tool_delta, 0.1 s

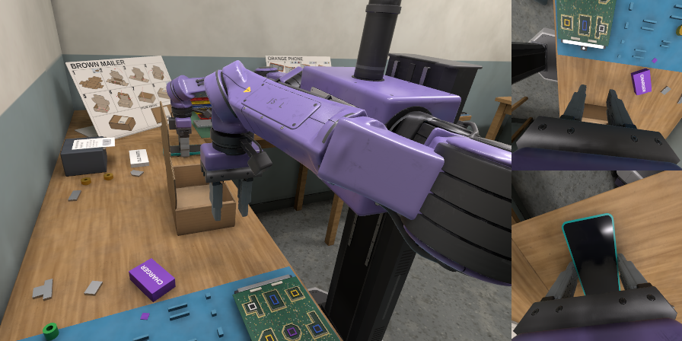R -228 439 1003, 0 100 0, 29 0 -96, 71. L -27 314 459, 0 100 0, -94 0 -34, 39. Base. Camera 455, 3 45 89, 100 -6 0

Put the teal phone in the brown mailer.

R500500500500500500495 B500500500
